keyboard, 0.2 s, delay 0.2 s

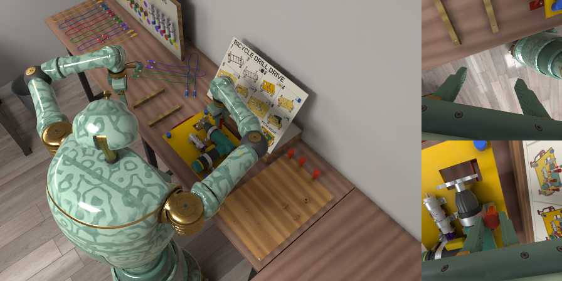R 39 1202 917, 0 100 1, 81 0 59, 25. L -354 1123 990, 1 100 0, 13 0 -99, 81. Base. Camera 1349, 0 83 56, 100 0 0

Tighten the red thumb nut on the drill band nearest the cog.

R> d1 k1 e22 j1 x9
